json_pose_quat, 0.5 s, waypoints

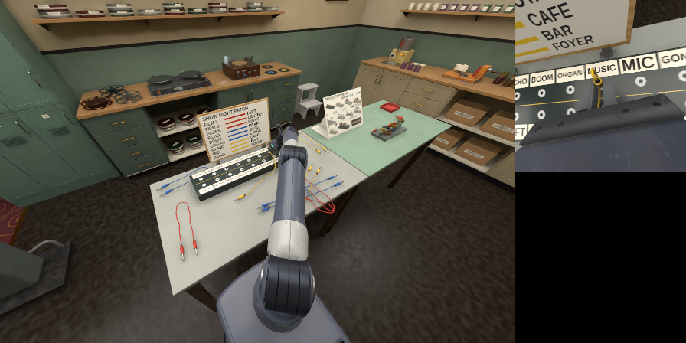R 719 -423 90, 63 9 -77, 13 -99 0, 13. Base. Head -31 45. Camera 11 109 762, 60 -37 -71, -52 -85 0
{"arm": {"position": [0.719, -0.423, 0.090], "rotation": [0.024, -0.939, -0.061, -0.337], "gripper": 0.013}, "base": [0.000, 0.000, 0.000], "head": [-0.549, 0.787]}

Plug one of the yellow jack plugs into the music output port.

{"arm": {"position": [0.718, -0.422, 0.075], "rotation": [0.026, -0.940, -0.061, -0.335], "gripper": 0.000}}
